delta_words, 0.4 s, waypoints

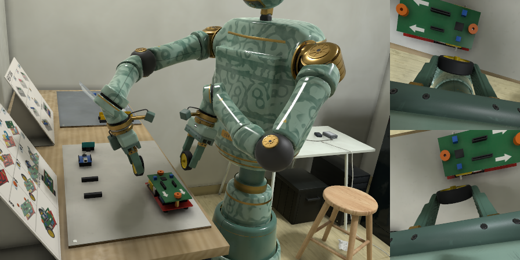R -133 458 963, 32 93 17, 44 1 -90, 58. L 19 452 1016, -30 94 -15, -43 1 91, 59. Base. Camera 1410, 3 33 94, 100 -9 0

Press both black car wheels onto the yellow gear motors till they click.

R right 2 down 54 near 16 cw 3 close 10 L right 2 down 60 away 2 tipaway 0 close 10 B500500500
